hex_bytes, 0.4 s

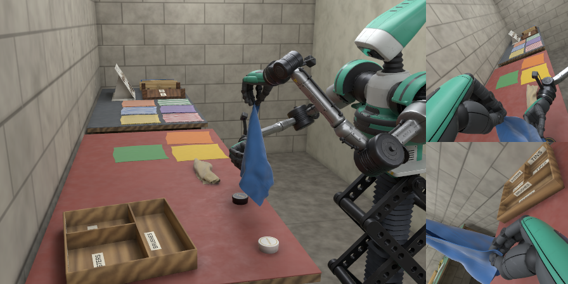R 124 448 1369, 41 -1 -91, -89 19 -40, 0, tips 15 45 122, 22 56 125, 4 54 124, -12 51 121, -28 53 109. L 138 238 1280, -8 89 45, 52 42 -74, 0, tips 12 -43 124, 21 -47 125, 3 -51 126, -13 -47 122, -27 -49 109. Base. Camera 641, 0 28 96, 100 0 0

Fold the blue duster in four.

800800800800800800FFF800800800800800800800800800800800800800800800800800800800800800FFF800800800800800800800800800800800800800800800800800800
